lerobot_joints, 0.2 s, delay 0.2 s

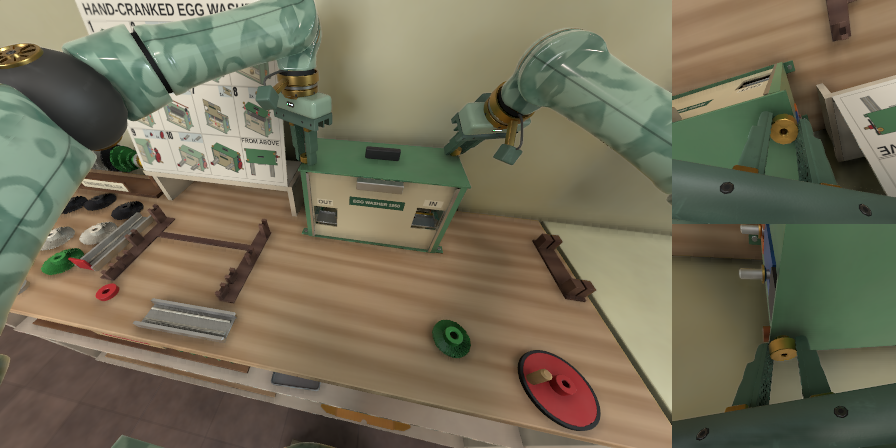R joints 103 30 -70 78 96 -91 53, 712 -158 223, 55 20 -81, -33 94 0, 24. L joints 120 22 -94 65 145 -122 56, 618 161 221, 0 0 -100, 49 87 0, 24. Torso joints 220. Base. Head 11 45. Camera 199 16 455, 69 13 -71, 19 -98 0
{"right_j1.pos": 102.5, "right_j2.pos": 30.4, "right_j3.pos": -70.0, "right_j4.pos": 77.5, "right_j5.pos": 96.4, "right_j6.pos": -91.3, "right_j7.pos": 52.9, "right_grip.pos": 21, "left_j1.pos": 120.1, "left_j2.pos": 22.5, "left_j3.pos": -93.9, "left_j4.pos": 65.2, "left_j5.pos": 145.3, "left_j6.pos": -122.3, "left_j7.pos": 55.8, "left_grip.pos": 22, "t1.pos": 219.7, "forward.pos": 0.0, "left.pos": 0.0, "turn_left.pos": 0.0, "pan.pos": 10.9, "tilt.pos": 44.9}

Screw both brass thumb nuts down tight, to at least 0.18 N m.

{"right_j1.pos": 111.6, "right_j2.pos": 14.3, "right_j3.pos": -85.2, "right_j4.pos": 64.8, "right_j5.pos": 96.9, "right_j6.pos": -116.2, "right_j7.pos": 119.2, "right_grip.pos": 13, "left_j1.pos": 113.0, "left_j2.pos": 22.2, "left_j3.pos": -80.4, "left_j4.pos": 65.3, "left_j5.pos": 142.3, "left_j6.pos": -133.5, "left_j7.pos": 10.3, "left_grip.pos": 16, "t1.pos": 219.6, "forward.pos": -0.1, "left.pos": 0.0, "turn_left.pos": 0.0, "pan.pos": 10.9, "tilt.pos": 45.0}
